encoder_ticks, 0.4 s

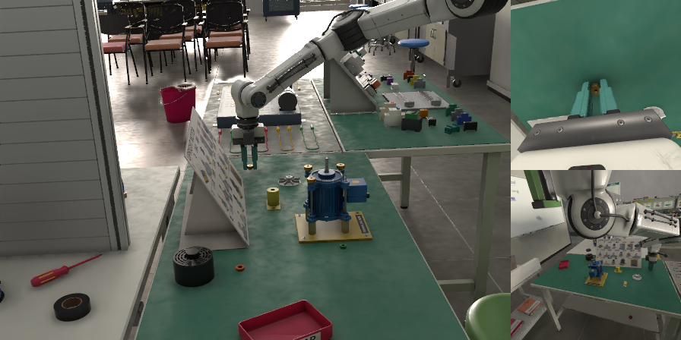R joints 53 76 -115 69 85 -61 -71, 876 -263 758, 0 0 -100, -100 -2 0, 18. Torso joints 450. Base. Camera 866 1382 1369, 0 -93 -36, -100 2 -5
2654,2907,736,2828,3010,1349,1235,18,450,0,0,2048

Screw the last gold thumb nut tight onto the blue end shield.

2709,2996,707,3099,2972,1334,1118,0,449,0,0,2048
